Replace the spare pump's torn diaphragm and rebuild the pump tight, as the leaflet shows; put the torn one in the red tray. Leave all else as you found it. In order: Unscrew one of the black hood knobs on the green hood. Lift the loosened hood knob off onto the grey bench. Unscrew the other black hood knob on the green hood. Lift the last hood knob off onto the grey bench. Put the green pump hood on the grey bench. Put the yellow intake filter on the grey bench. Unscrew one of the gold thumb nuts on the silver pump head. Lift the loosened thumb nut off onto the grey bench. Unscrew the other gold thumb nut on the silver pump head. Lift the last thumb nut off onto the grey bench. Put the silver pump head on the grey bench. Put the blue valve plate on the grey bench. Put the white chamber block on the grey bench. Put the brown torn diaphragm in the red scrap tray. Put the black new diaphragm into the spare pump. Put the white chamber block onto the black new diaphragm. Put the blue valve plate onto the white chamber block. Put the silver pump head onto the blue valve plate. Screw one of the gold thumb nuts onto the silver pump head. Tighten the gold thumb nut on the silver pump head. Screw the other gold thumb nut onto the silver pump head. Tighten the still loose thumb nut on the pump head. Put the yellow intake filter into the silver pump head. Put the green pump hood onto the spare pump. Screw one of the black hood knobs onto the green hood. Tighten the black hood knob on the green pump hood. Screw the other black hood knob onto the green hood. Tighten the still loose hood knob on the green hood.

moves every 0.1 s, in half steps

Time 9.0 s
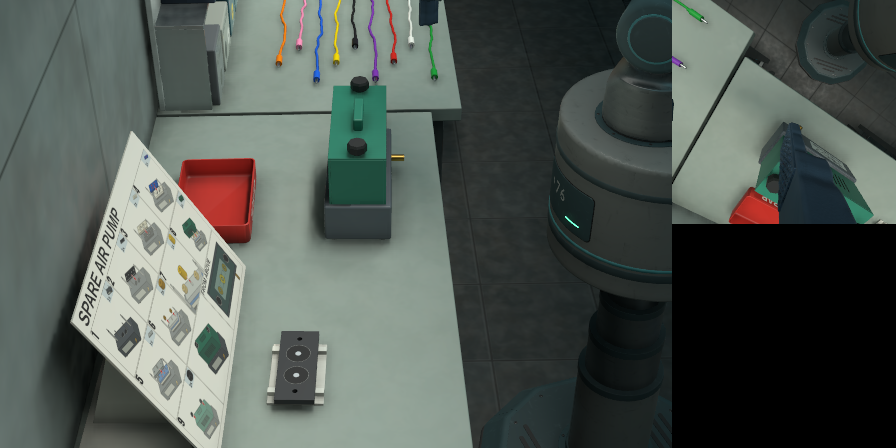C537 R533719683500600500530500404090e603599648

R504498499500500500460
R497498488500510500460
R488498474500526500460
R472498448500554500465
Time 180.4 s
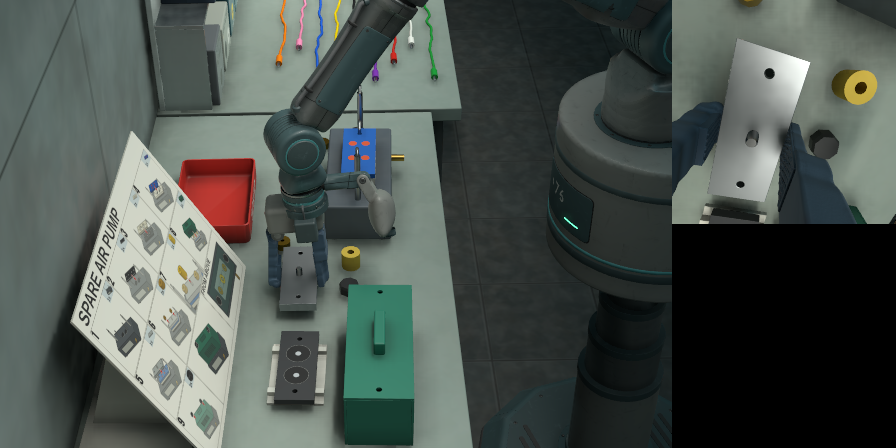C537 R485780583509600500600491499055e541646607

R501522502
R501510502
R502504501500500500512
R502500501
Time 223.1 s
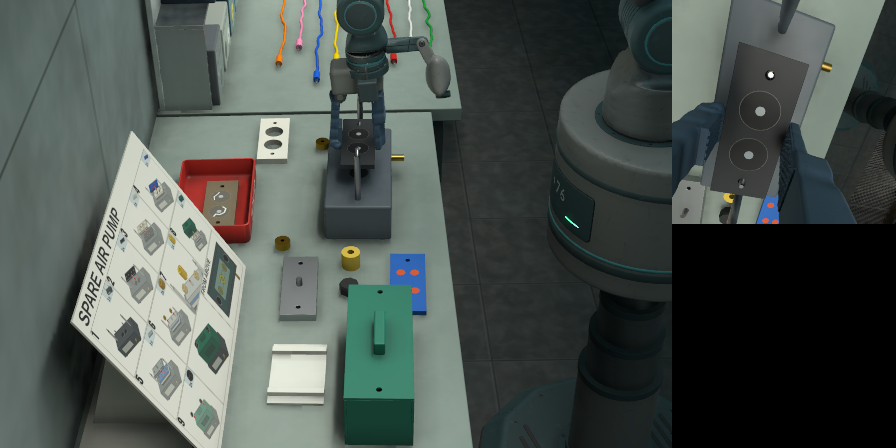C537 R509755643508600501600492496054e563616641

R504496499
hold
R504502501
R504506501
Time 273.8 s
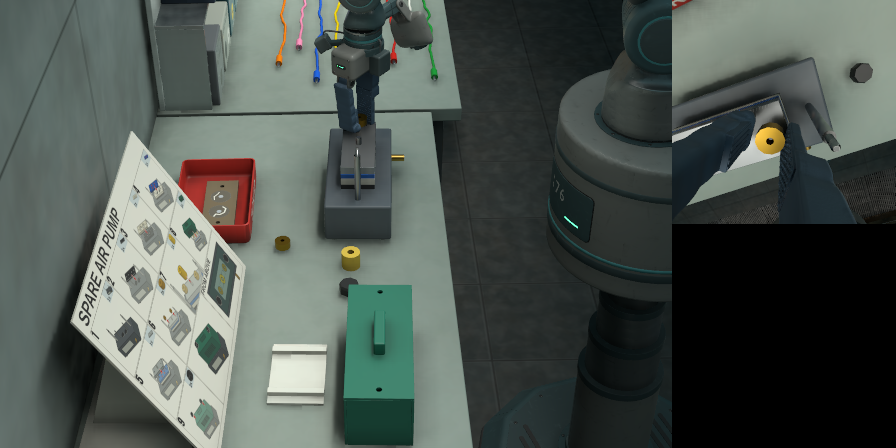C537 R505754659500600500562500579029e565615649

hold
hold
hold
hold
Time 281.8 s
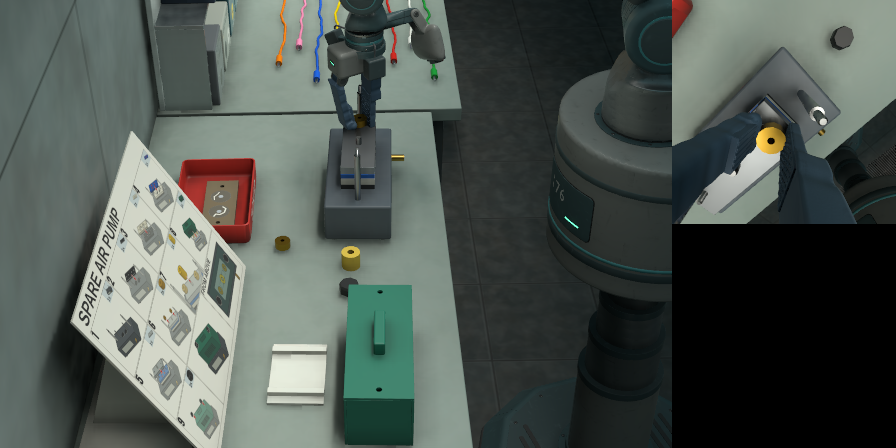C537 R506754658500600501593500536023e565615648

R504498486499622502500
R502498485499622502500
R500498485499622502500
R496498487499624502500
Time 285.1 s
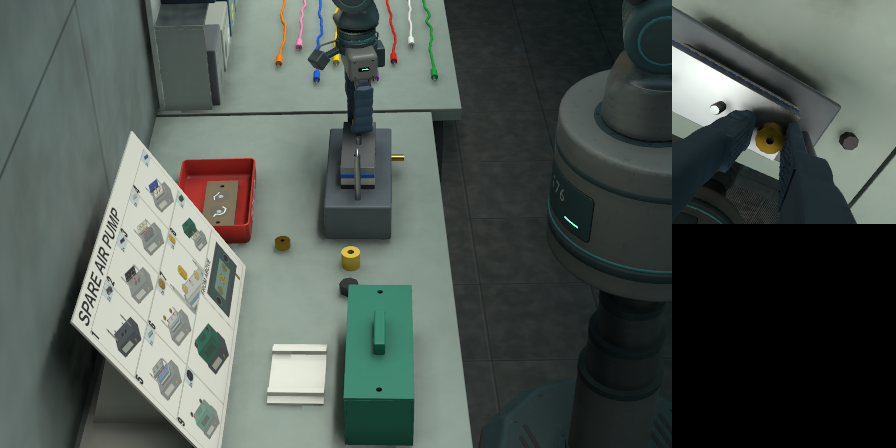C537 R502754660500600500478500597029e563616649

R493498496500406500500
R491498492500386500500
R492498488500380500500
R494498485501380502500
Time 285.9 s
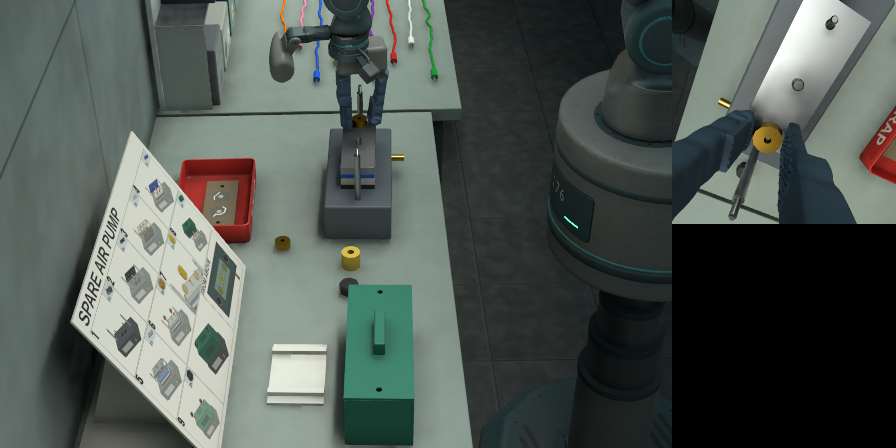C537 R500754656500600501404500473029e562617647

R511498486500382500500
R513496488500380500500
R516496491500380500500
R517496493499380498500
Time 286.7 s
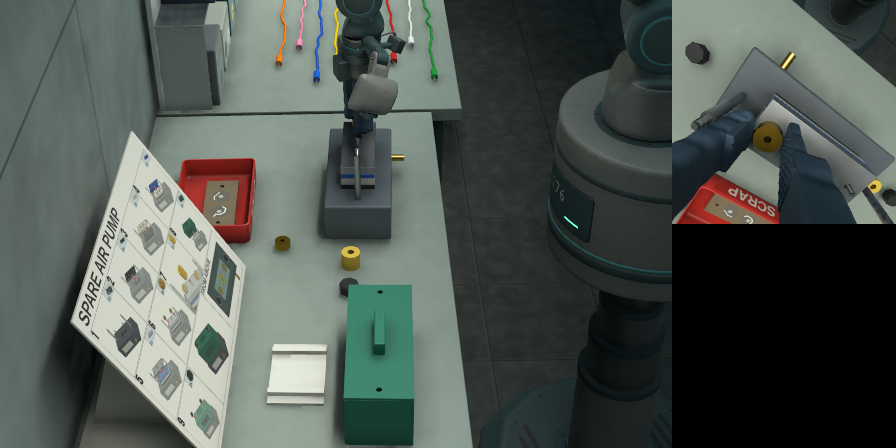C537 R505754654499600501542501409029e565615646

R513496509500380500500
R512498511499380498500
R510498512501380498500
R505498511502394499500
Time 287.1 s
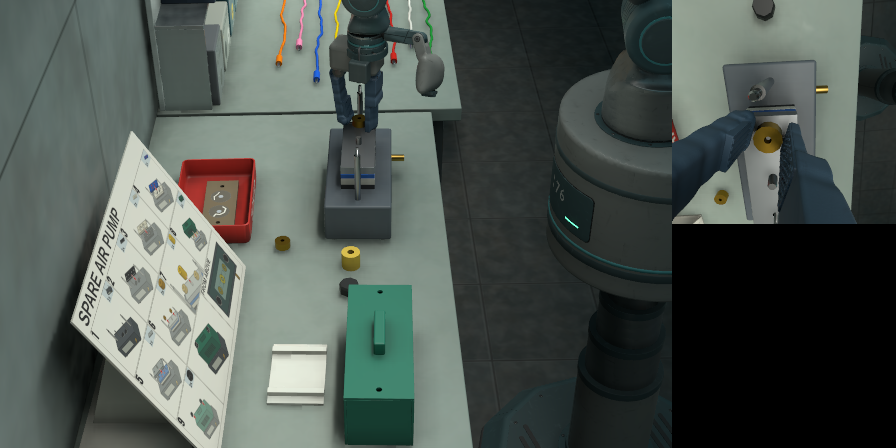C537 R507754656500600500596500473029e566614647

R504496507500418500500
R502498506500450500500
R499498502500478500500
R498498499500496500471
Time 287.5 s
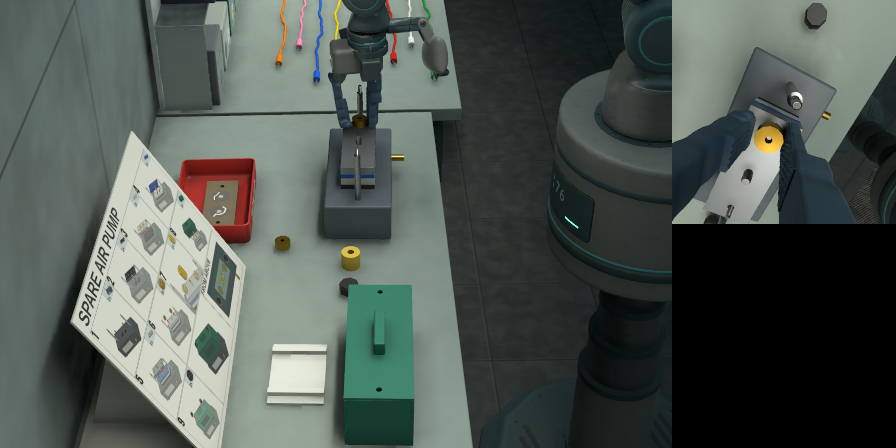C537 R506754657500600500599500514029e565615648

hold
hold
hold
R503496497501512502500
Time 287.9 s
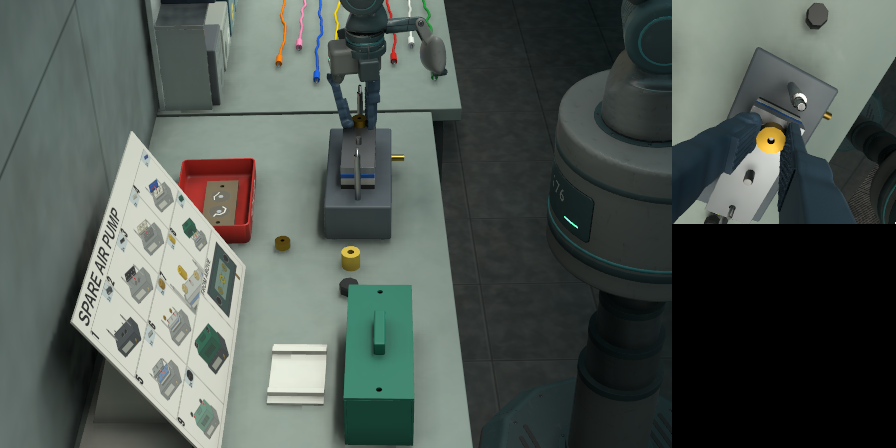C537 R506754657500600500599500513023e565615648

R503496495501532502500
R502496493501562502500
R501496489501594502500
R499496488501614502500
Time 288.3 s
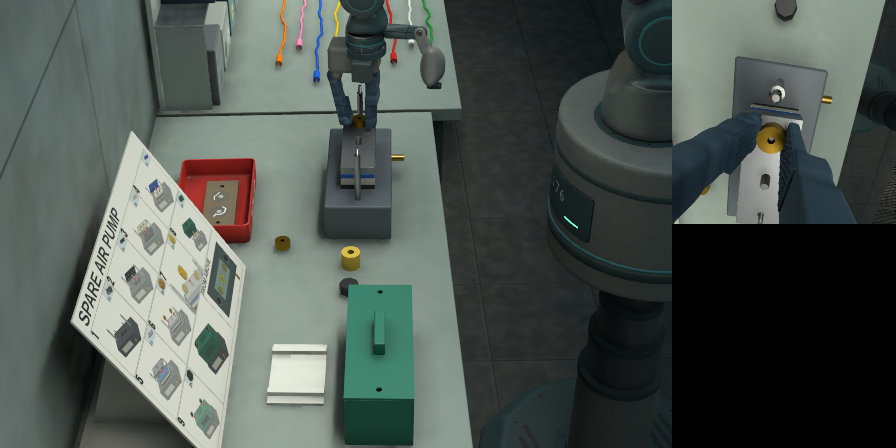C537 R506754656500600501596500472023e565615647

R497496488501618502500
R495496489501620502500
R491496492501620502500
R490496495501620502500
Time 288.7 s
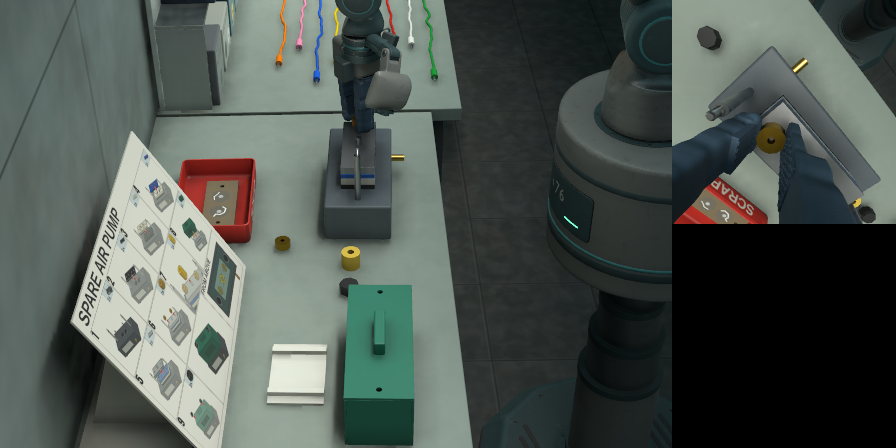C537 R504754654500600500541500409023e564615646

R491496496501620502500
R489496499501620502500
R490496501501620502500
R491496505502620501500
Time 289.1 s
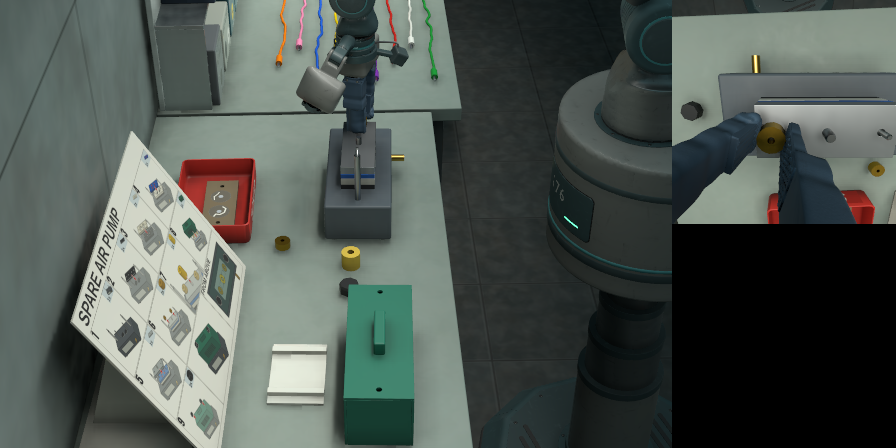C537 R502754654500600500457500410023e563616647

R493496506502620501500
R494496508502620501500
R496496509502620501500
R499496511502620501500
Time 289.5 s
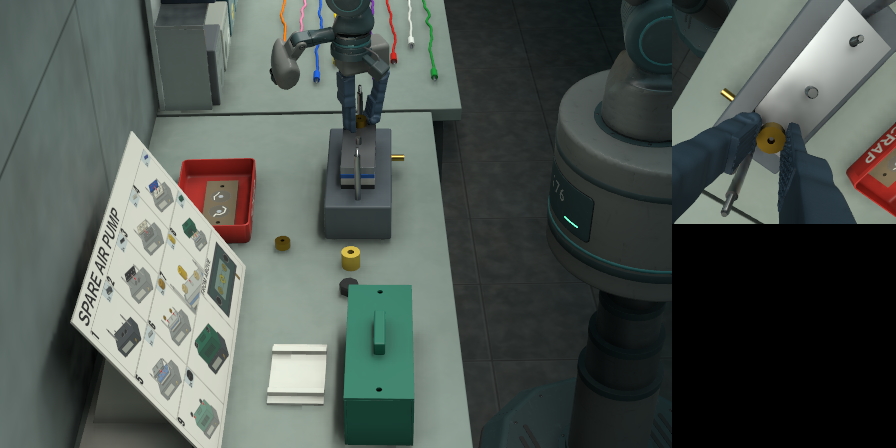C537 R500754656500600499403500475023e562617648

R503496510502620499500
R505496509502620499500
R507496508502620499500
R510496507502620499500
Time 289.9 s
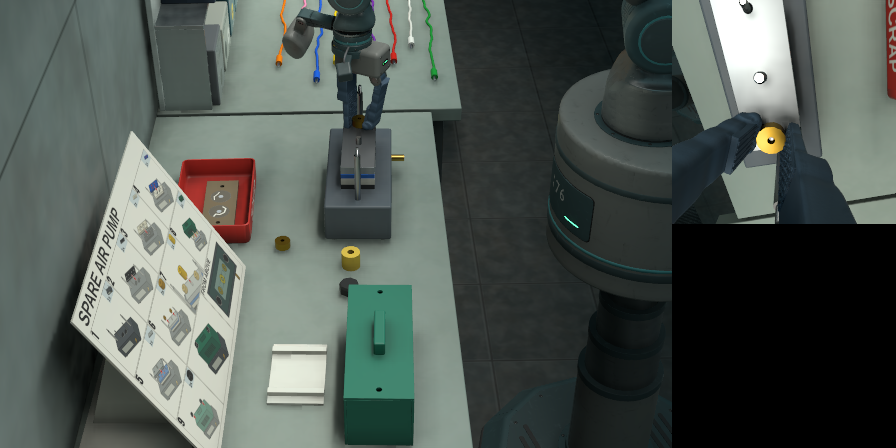C537 R501754659499600500418499557023e563617649

R512496507502620499500
R511496503502606499500
R511496501499580498500
R508496500499550498500
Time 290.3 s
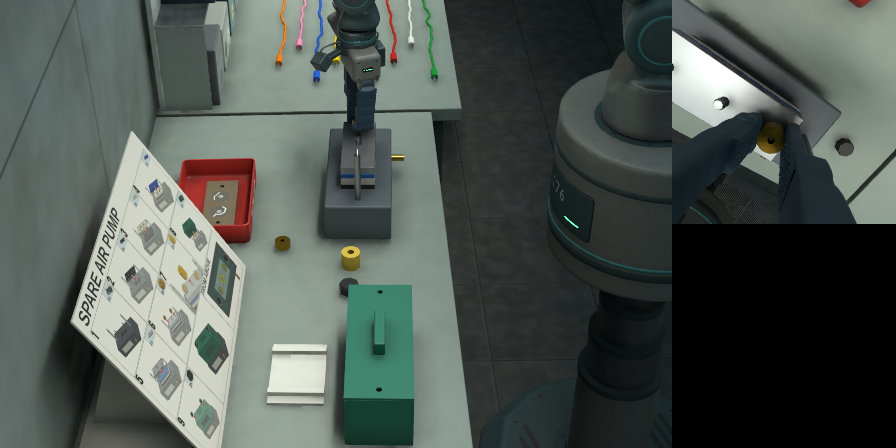C537 R502754660499600500478500598023e563616649

R504496499500522500500
hold
hold
R501496498500500500510
R501496498500500500506
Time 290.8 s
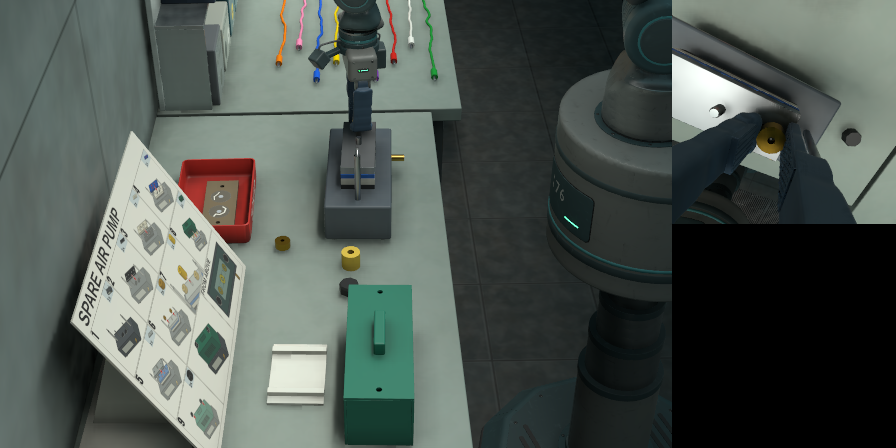C537 R503754660499600500488499599023e564616649

hold
hold
R503498497500496500500
R500498500500478500500
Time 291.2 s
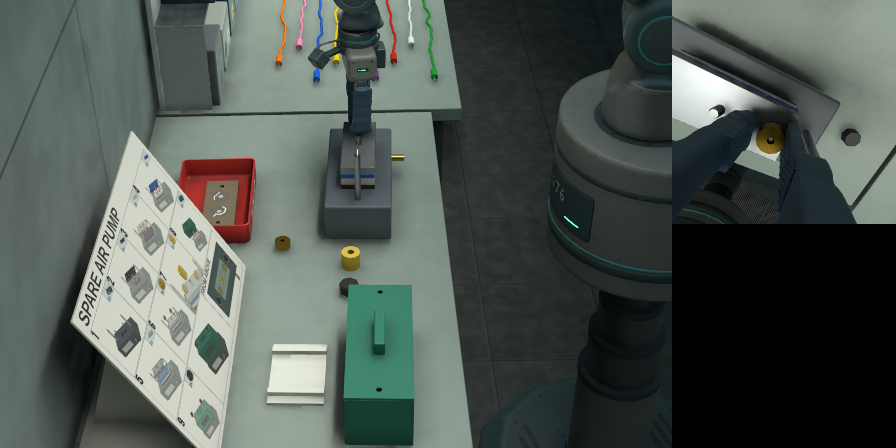C537 R503754660499600500487499599029e564616649

R496498501499454498500
R493498498499420498500
R492498494500396500500
R493496490501384502500
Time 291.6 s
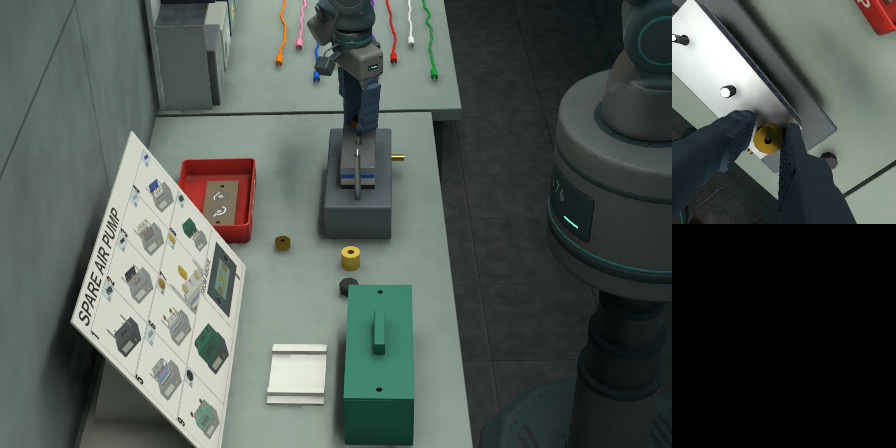C537 R501754660500600500440500580029e562617649

R494496487501380502500
R496498487500380500500
R500498485500380500500
R502498485500380500500
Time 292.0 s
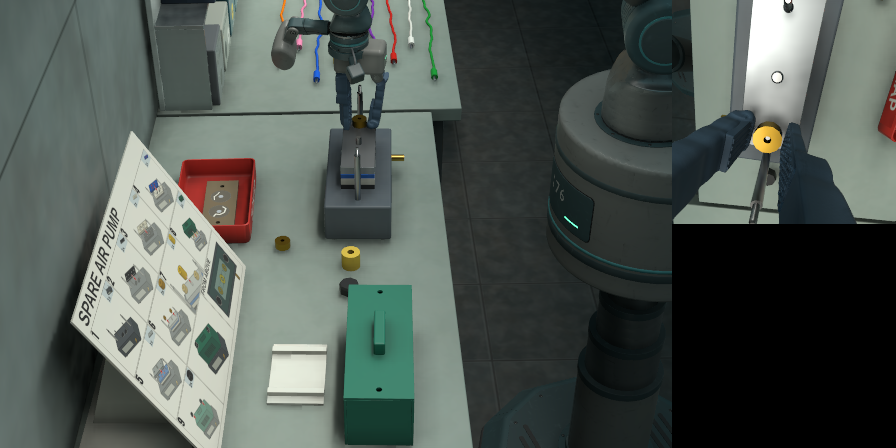C537 R499754657500600501400500506029e562617648

R506496484500380500500
R508496485500382500500
R511498486500382500500
R514498490500380500500
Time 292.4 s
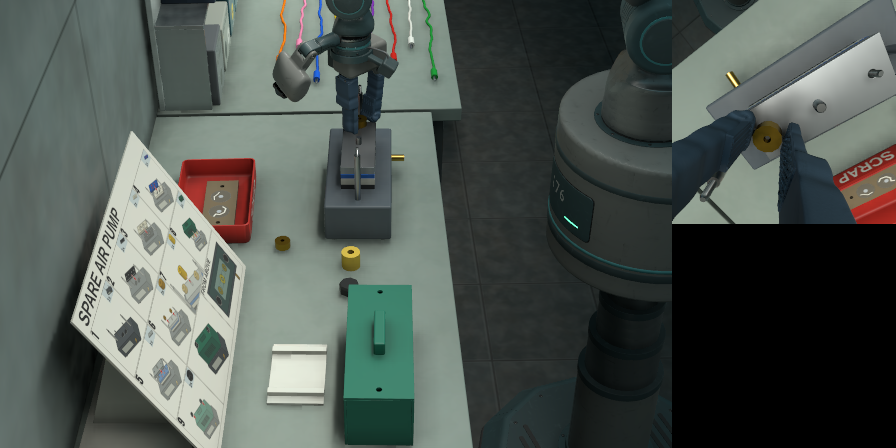C537 R500754654499600501430500428029e562616646

R516496491499380498500
R517496495499380498500
R518498497500380500500
R517498501500382500500
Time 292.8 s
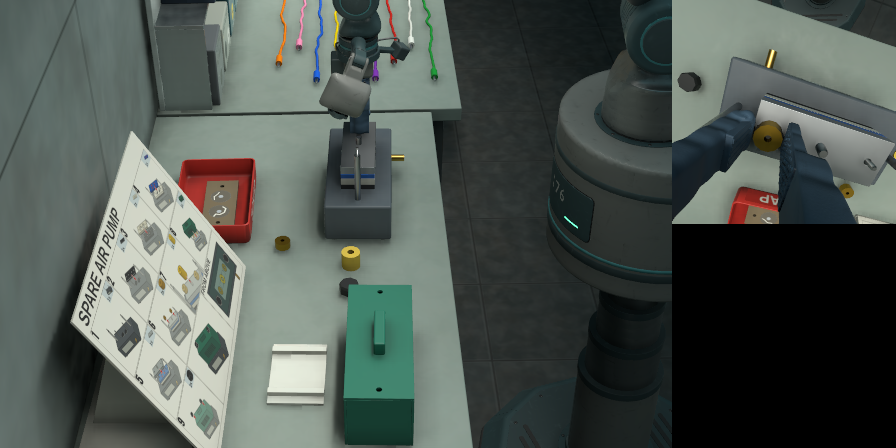C537 R503754653499600501510501400029e564615646

R518498503499382498500
R515496508499380498500
R514496511500380500500
R510496512500380500500
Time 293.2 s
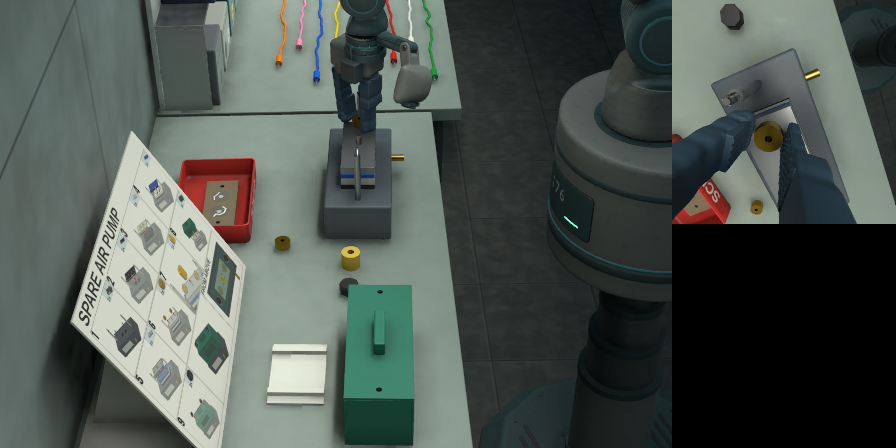C537 R506754655499600500582501442029e566614647

R507498510502386499500
R505498509502406499500
R504498507500434500500
R501498504500464500500
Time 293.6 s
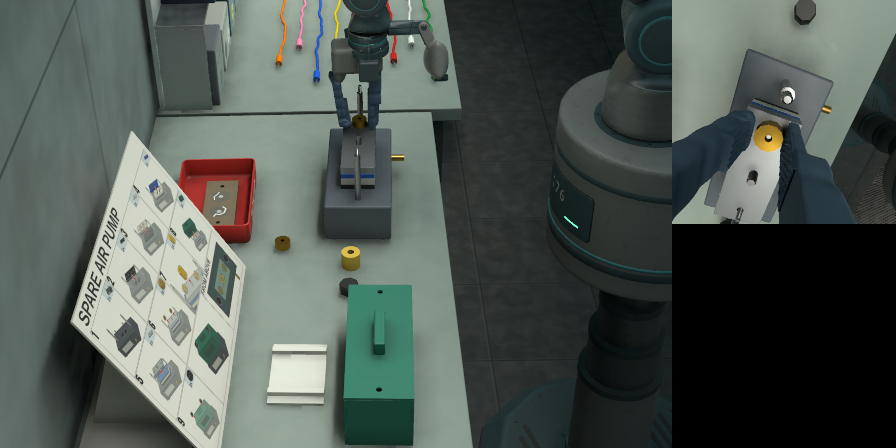C537 R507754657499600500600501507029e566614648

R498498501500488500471
hold
hold
hold
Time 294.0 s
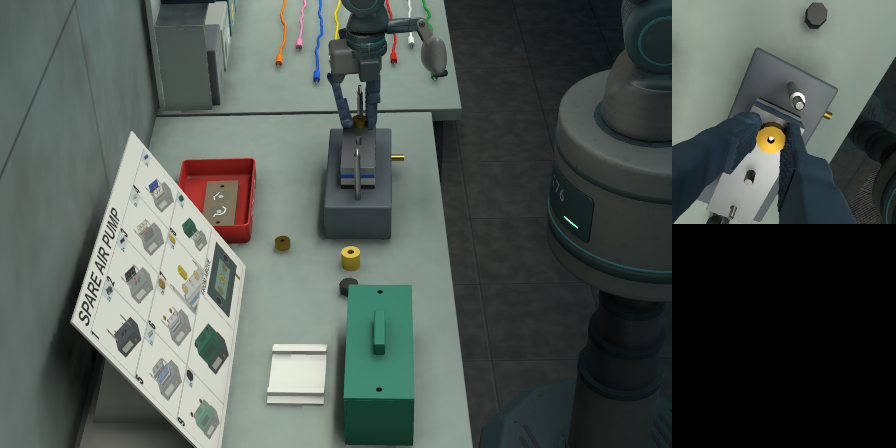C537 R506754657500600500599500512023e565615648

R503496497500504500500
R503496497500522500500
R502496493501546502500
R502496491501578502500
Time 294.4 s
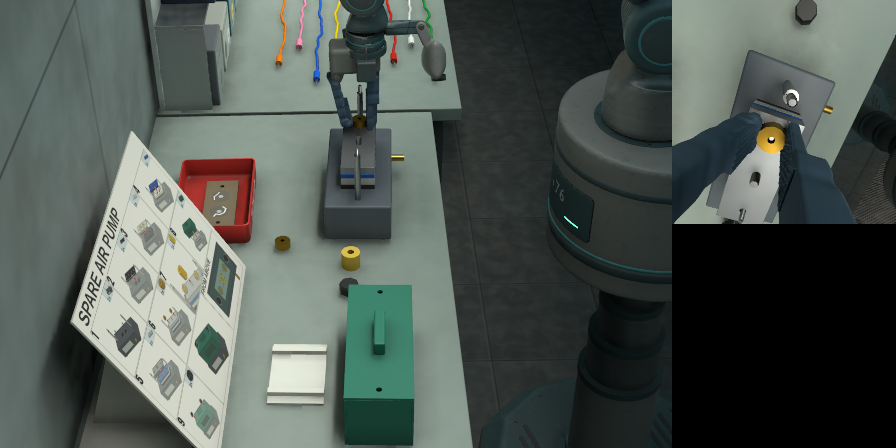C537 R506754657500600500600500496023e565615648

R499496488501602502500
R497496488501614502500
R495496489501616502500
R493496492501616502500
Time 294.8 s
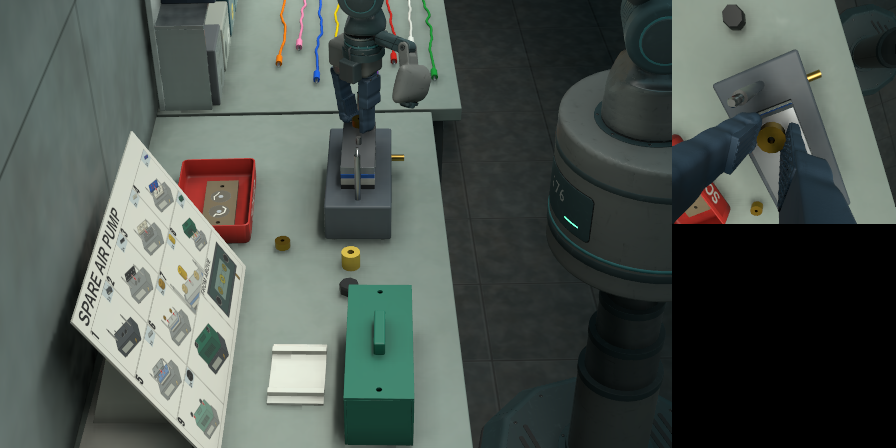C537 R505754655500600500568500427023e565615647

R491496492501616502500
R490496495501618502500
R491496496501618502500
R492496500501616502500
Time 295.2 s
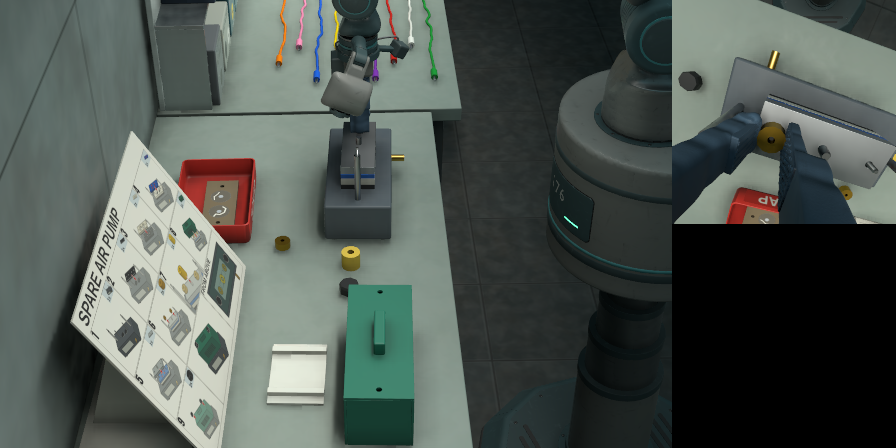C537 R503754654500600500491500400023e563616646

R492496502501616502500
R493496504502616501500
R493496506502616501500
R496496507502616501500
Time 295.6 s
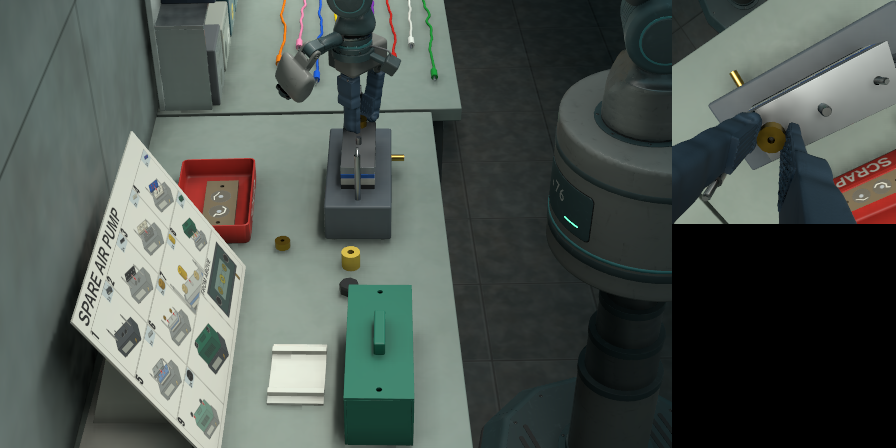C537 R501754655500600500420500440023e562617647

R498496509502618501500
R501496510502618499500
R503496510502616499500
R505496509502608499500
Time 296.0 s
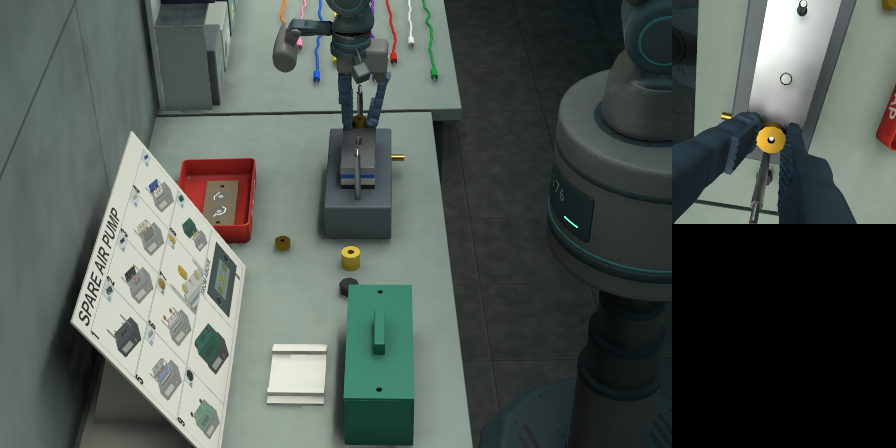C537 R500754658499600500402500520023e562617648

R506496507502600499500
R508496506502590499500
R507496504502580499500
R507496502500568500500
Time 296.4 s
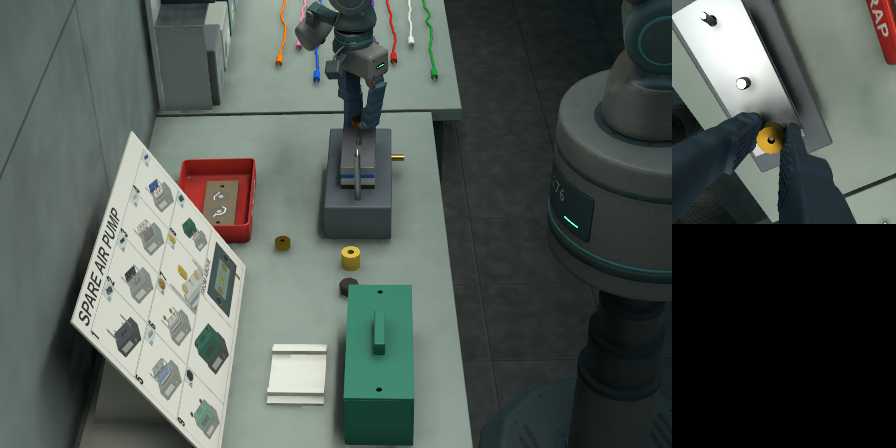C537 R501754659499600501434499575023e563616649

R507496502500554500500
R506496500500534500500
hold
hold
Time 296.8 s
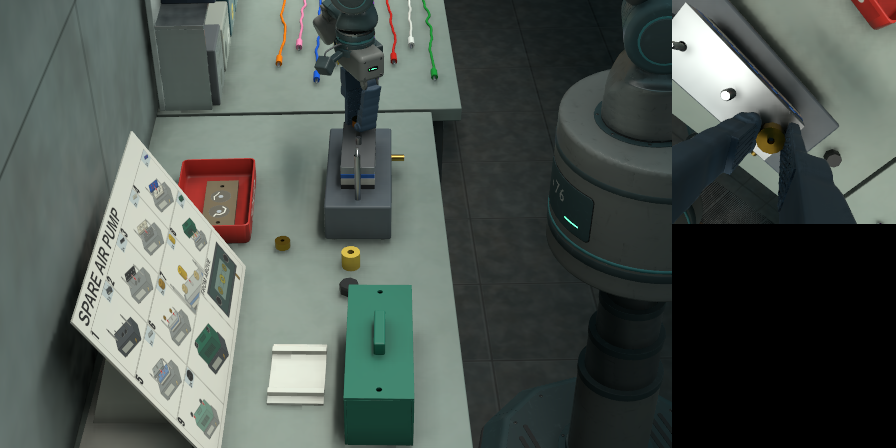C537 R502754660499600501454499589023e563616649

hold
R504496499499504498510
R504496499499504498506
hold
R503498497500502500500
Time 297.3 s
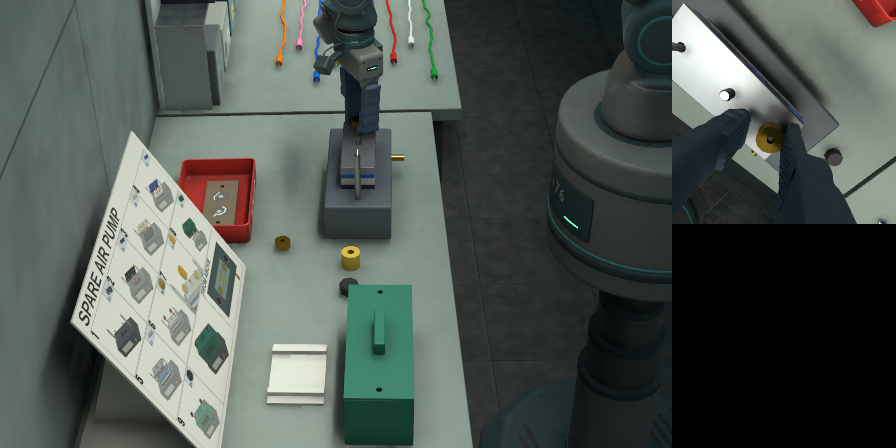C537 R502754660500600501455499589033e563616649

R504486499
R502466499
R497450497500492500500
R492452486500478500504
